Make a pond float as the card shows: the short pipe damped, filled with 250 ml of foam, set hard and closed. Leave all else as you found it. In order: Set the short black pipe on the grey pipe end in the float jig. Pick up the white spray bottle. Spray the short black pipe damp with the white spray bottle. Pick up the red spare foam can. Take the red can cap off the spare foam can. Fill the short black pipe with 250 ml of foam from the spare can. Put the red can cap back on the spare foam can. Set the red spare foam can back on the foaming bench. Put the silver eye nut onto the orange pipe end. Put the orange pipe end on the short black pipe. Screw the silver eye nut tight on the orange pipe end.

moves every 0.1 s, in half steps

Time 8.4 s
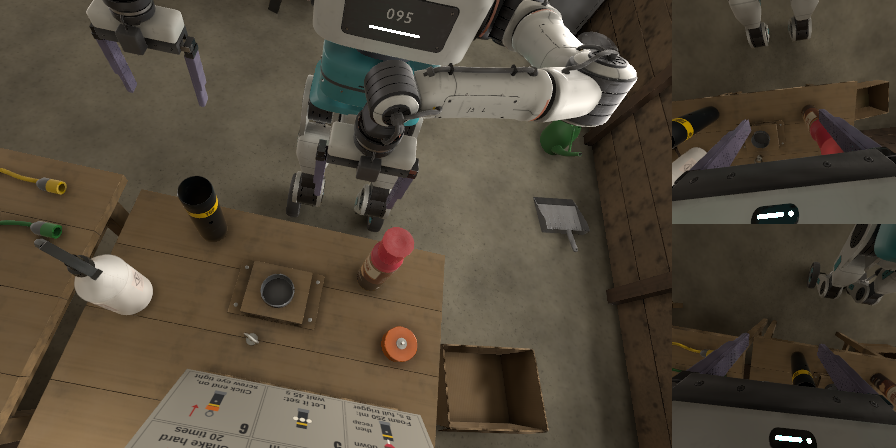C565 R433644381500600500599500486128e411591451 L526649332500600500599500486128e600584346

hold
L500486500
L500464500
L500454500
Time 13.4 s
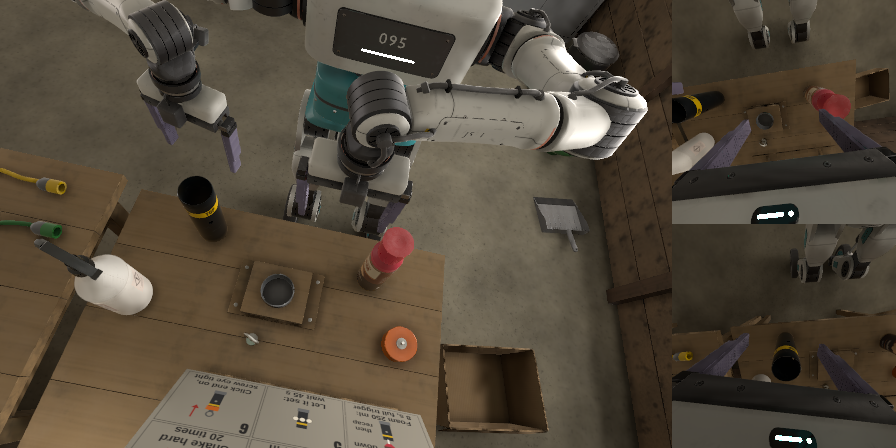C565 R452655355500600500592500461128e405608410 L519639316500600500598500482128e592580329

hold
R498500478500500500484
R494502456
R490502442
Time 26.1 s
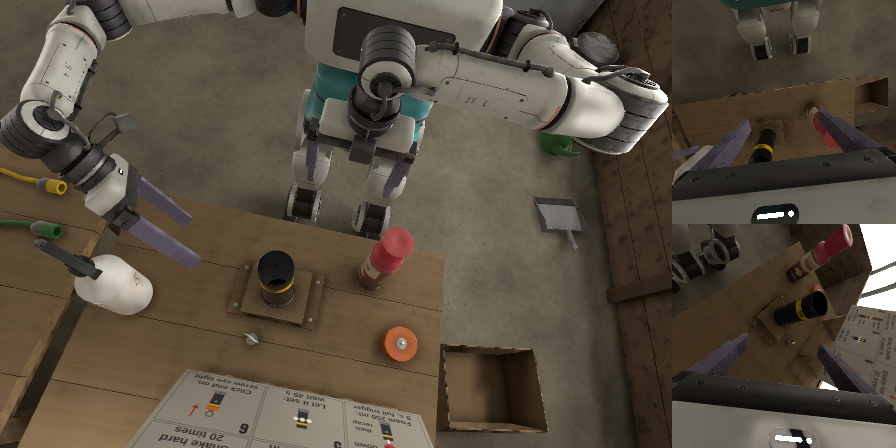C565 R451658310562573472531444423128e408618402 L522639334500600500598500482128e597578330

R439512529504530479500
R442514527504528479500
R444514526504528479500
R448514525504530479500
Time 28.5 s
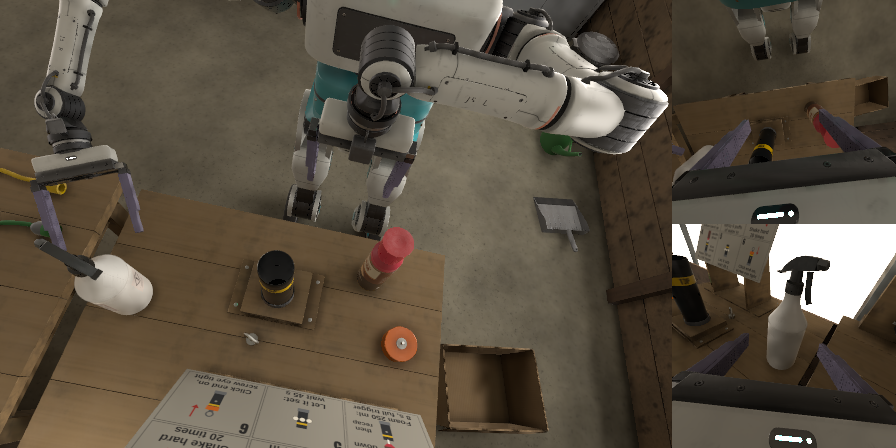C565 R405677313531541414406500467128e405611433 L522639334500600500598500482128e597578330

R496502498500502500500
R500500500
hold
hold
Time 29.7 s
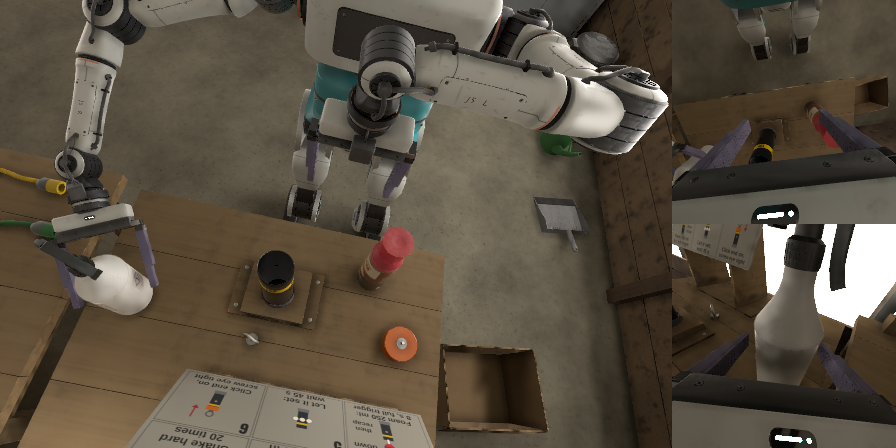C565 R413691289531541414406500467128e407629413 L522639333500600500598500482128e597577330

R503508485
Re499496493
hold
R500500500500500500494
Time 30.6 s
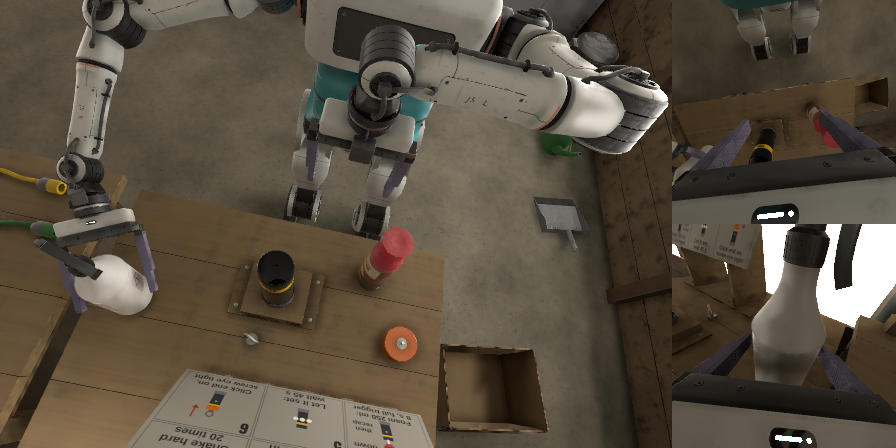C565 R413692288530541414406500467122e408629411 L522639334500600500598500482128e597578330

hold
R500500500500500500494
R500500500500500500494
hold
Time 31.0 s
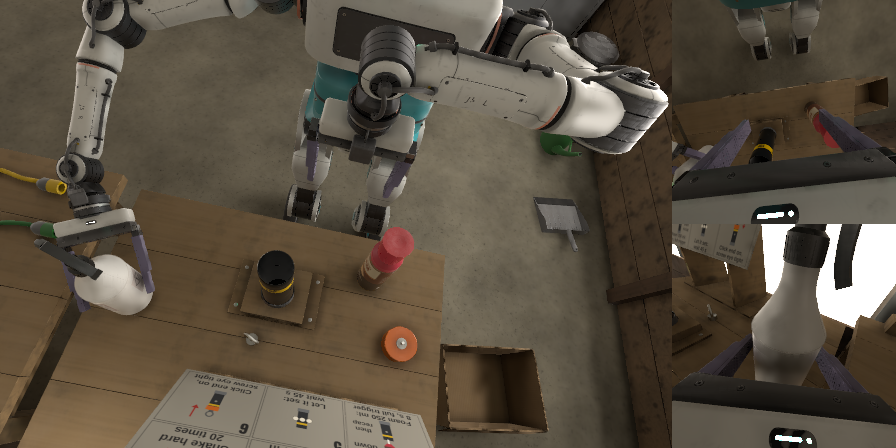C565 R413692288530541414406500467110e408629411 L522639334500600500598500482128e597578330

R500500500500500500494
hold
R500500500500500500494
hold
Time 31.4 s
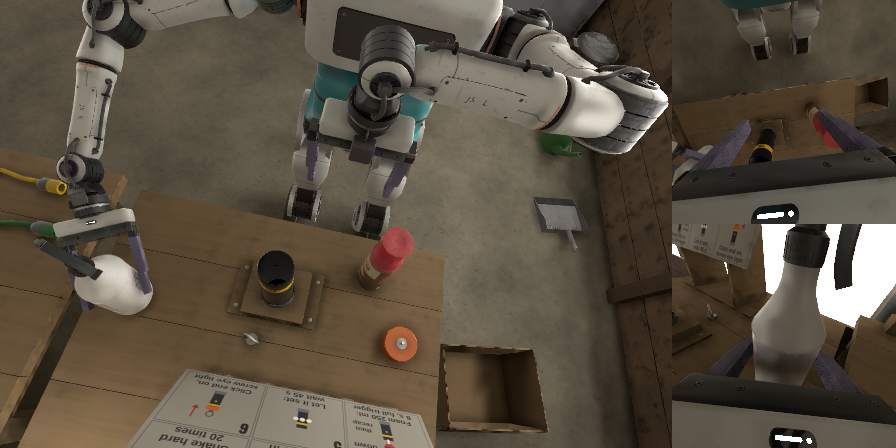C565 R413692288530541414406500467098e408629411 L522639334500600500598500482128e597578330

R500500500500500500494
hold
R500500500500500500494
hold
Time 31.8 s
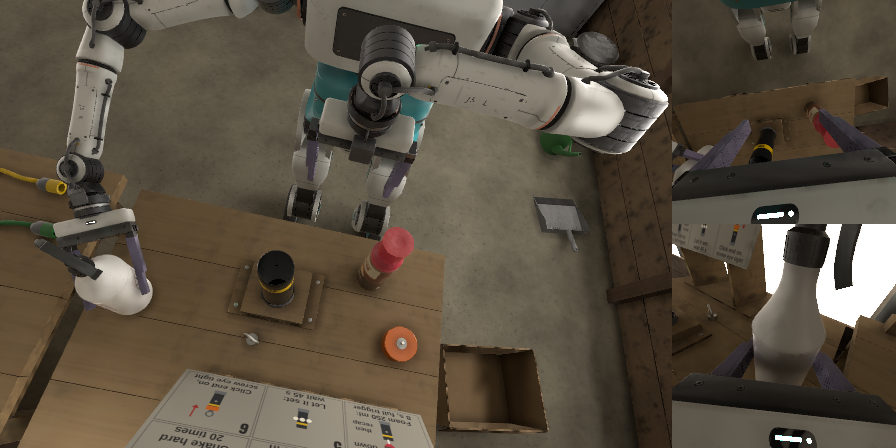C565 R413692288530541414406500467089e408629411 L522639334500600500598500482128e597578330

R500500500500500500494
hold
R500498500
R498476501
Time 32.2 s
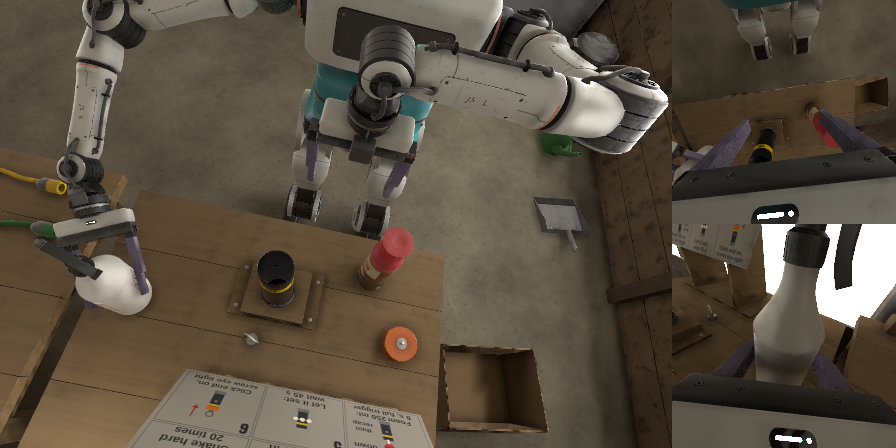C565 R413692288530541414406500467087e408629411 L522639334500600500598500482128e597578330

R498452501500500500494
R500442500
R503452500
R500472500
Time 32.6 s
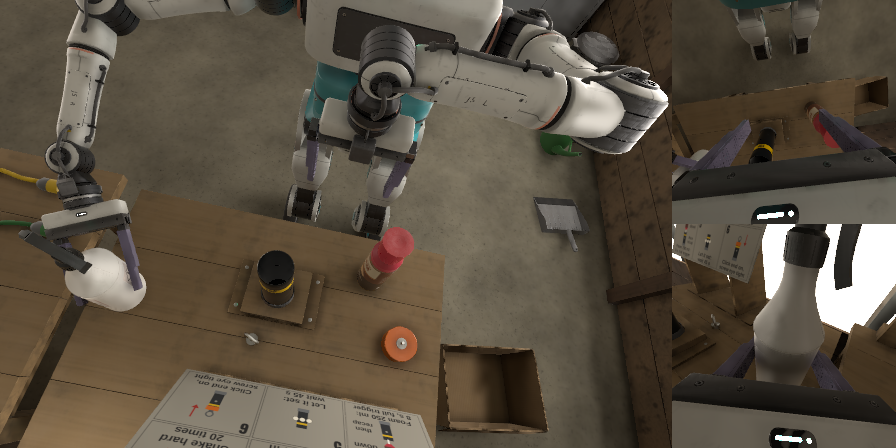C565 R413682288530541414406500467086e406624414 L522639334500600500598500482128e597578330

hold
hold
hold
L482502496505496506460
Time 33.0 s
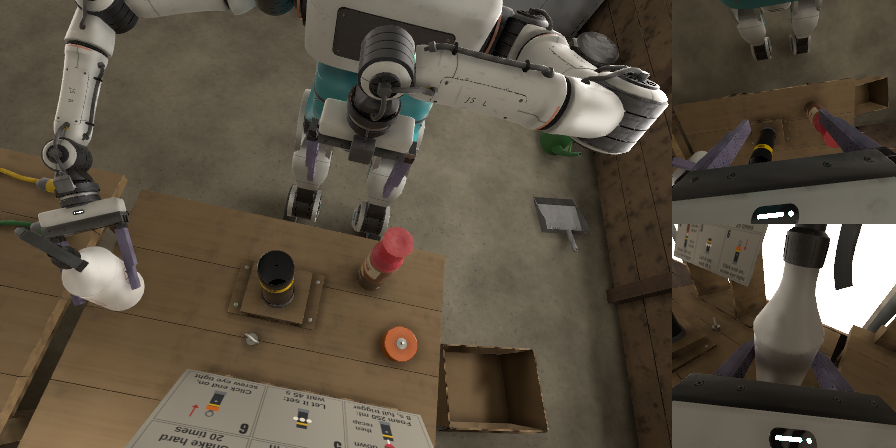C565 R413681288530541414406500467086e406623414 L522639333500600500598500482128e597578330

L462502494511490511500
L447504491518484514500
L435504488521480517500
L435506488522478516500
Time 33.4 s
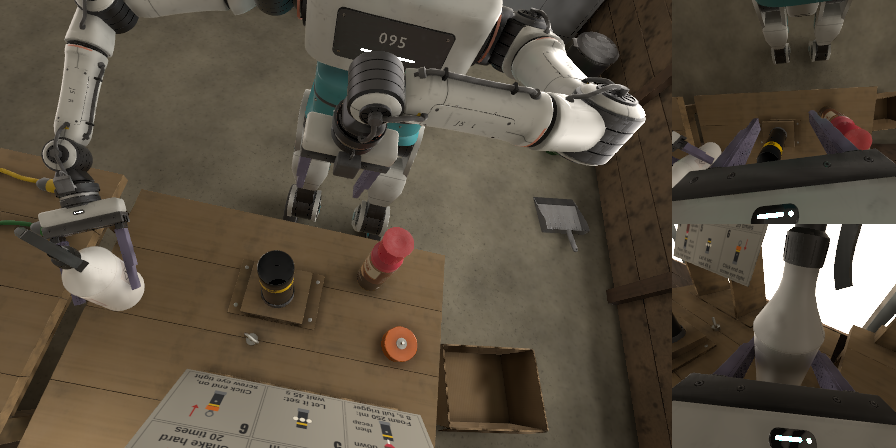C565 R413681288530541414406500467086e406623414 L511640331489599512599511494088e592583328

L436504486524478514500
L442502487524476512500
L447502488525476509500
L453500486525476509500e474522500
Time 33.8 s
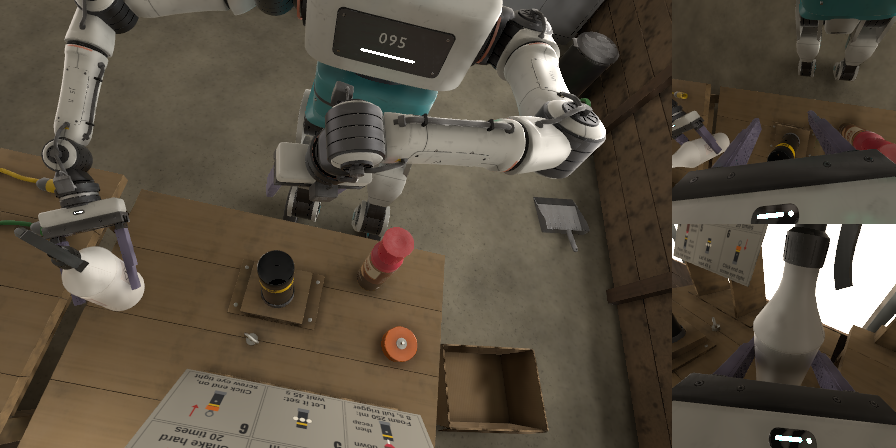C565 R413681288530541414406500467086e406623414 L498641328478594528597519515088e585590327

L461500485525474506500e476518501
L468498485525476503500
R504496502 L472498486527476502500
R523494507502494493500 L476496486527476502500
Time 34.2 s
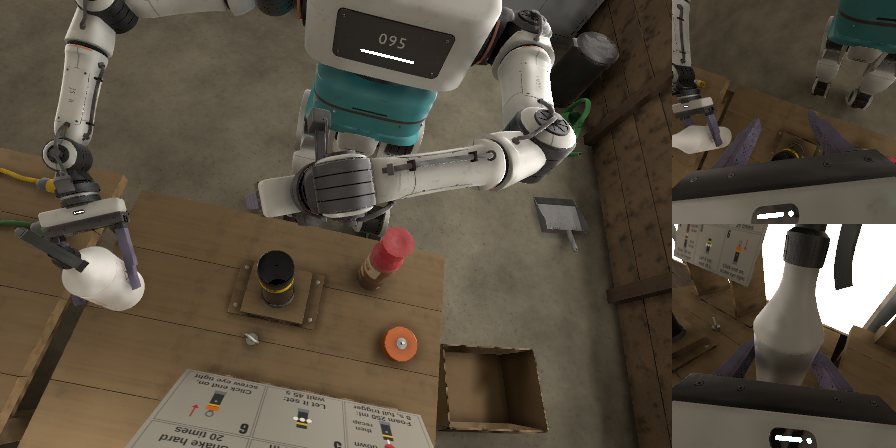C565 R413681288530541414406500467086e406623414 L490640325469586541592516537088e579595327

R547492514503486488500 L482496486526476500500
R569488520504480482500 L489496486527478499500
R582484527506478478500 L492496486529478498500
R589482532504476476500 L496496485529478498500
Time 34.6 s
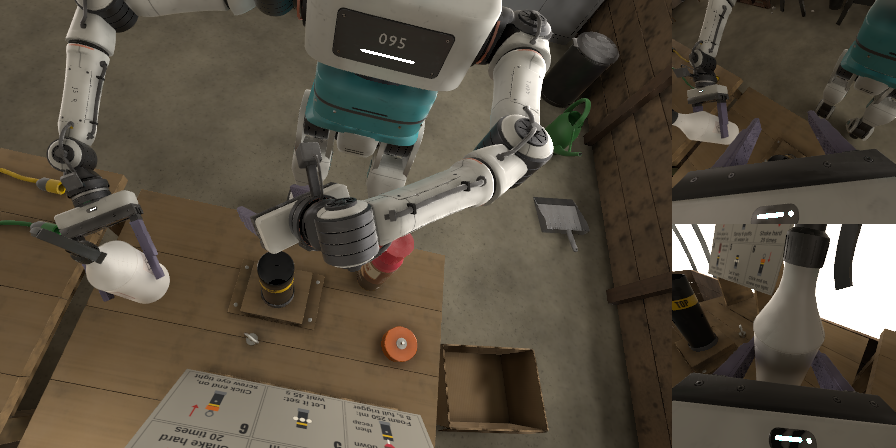C565 R427679293547538420412514455086e406623415 L487640322461576552584505555088e575600328

R591480536504474476500 L500494487529480498500
R592480540504474476500e499494496 L506494488529480498500
R589480542504474476500e500496500 L507496487529480495500
R588478545506474478500e500502497 L512494486529480495500
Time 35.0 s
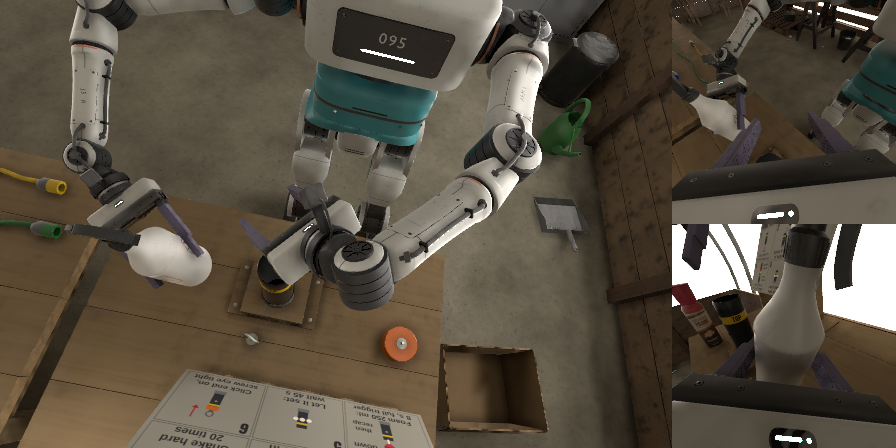C565 R447674301568530433426530440086e406622415 L488638319454564562574489567088e574604328

R591480548507474477500 L513494487530480497500
R588476548504474476500 L519496485530482497500
R589476550504474476500 L520496487532482495500
R589476550504474476500 L520496487532482495500
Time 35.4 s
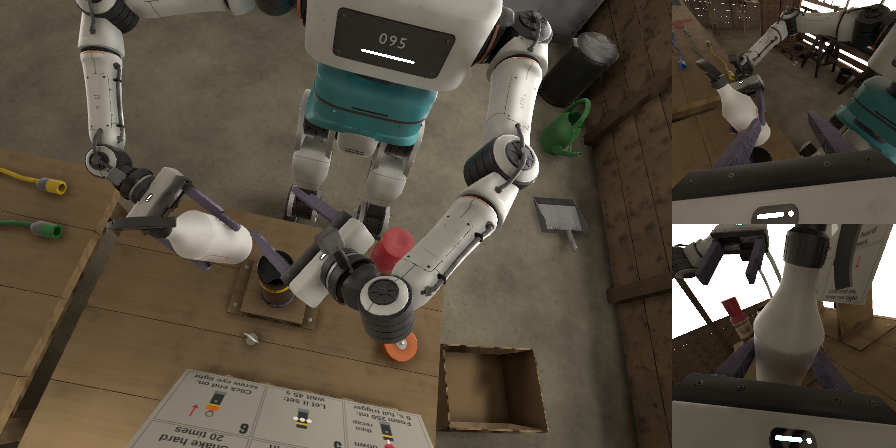C565 R467670312584519449446545428086e406624414 L491637316446550568563470572088e577609326

R591476548504474476500 L526496488530484497500
R591478546506476478500 L527498486530484497500
R592478543506476478500 L529498488532484495500e535544496
R592478540506474475500 L531500488532484495500e540546497
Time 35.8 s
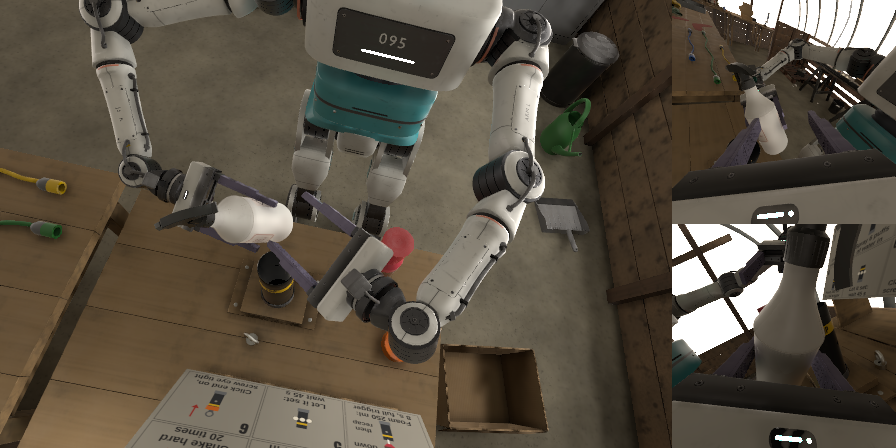C565 R488665323594505467470555422086e407628410 L497637313438535571552451570088e584617325

R592480537506474475500 L532502485533484497500
R590480534504474476500 L533504487533484497500
R589478532504476476500e524534453 L534506489533486497500
R589480530506476478500e531534448 L537508486533486497500e543544507
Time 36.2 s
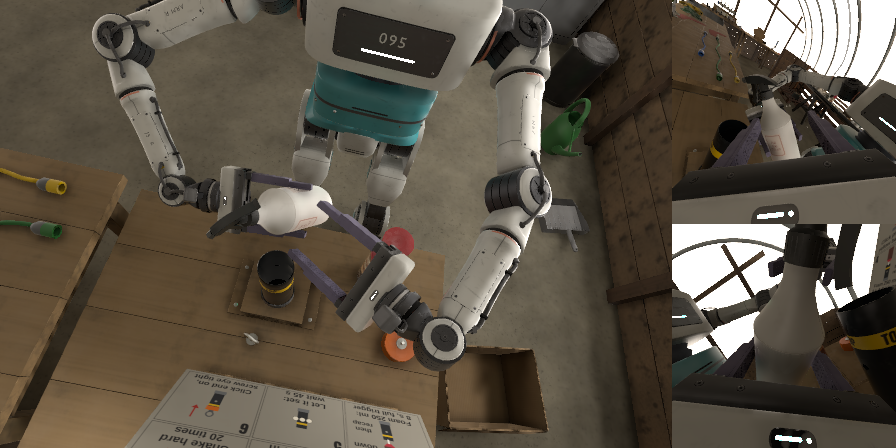C565 R508660330598487486497562421086e412636401 L504638310431518570543433560088e594626325

R586482527506476478500e538540448 L539512488532486495500e545548508
R582482525506476478500e544544448 L541518488532488495500e540546512
R573484522506478478500e544540453 L540522489532492495500e528542516
R555488515505484484500 L537524492526496495500
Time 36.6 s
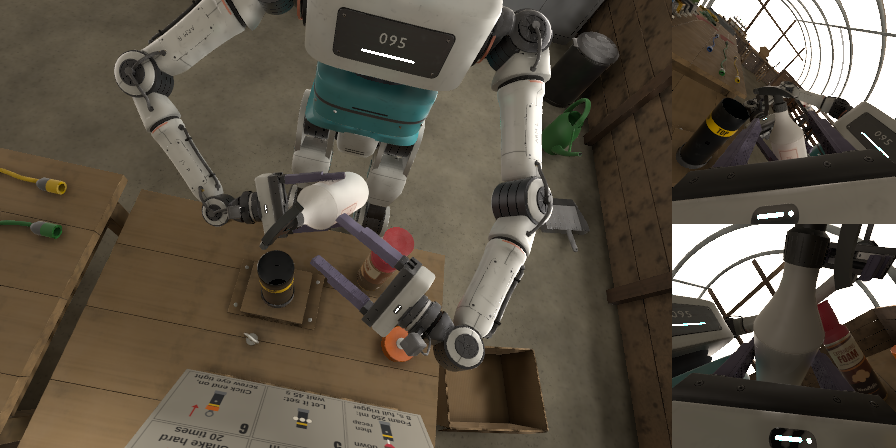C565 R526657336596471503522563426086e422645389 L513641307425504566535418545088e602636327

R536492510503490490500 L529524495519498495500
R518494506 L516514498510500497500
R504498502499498498500
hold
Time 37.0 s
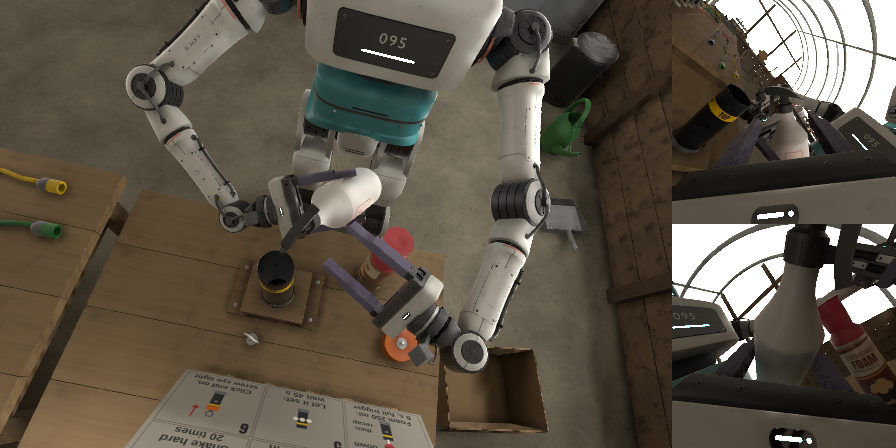C565 R531656337594466508529563428086e425648386 L517645306424500565533413538088e604638328

R500498500
hold
hold
hold
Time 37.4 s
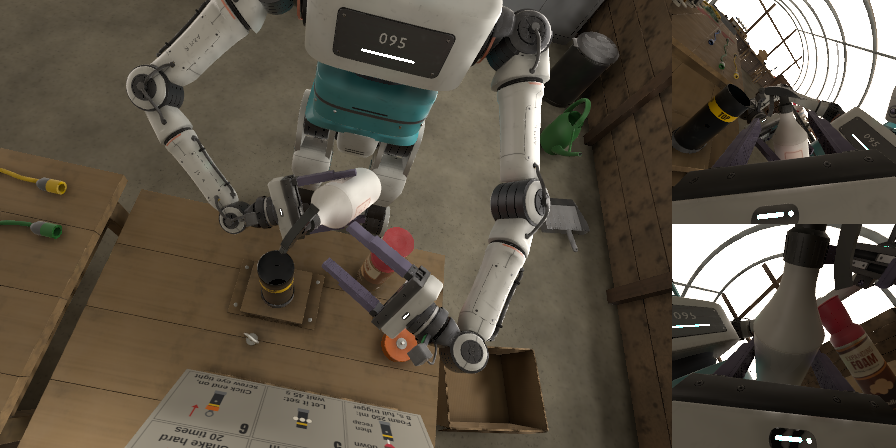C565 R531656337594466508529563428086e425648386 L517645306424500565533413538088e603638328

R501496502498496494500
R501496504493494491500
R502496503491494489500
R502496503493494491500 L500500503
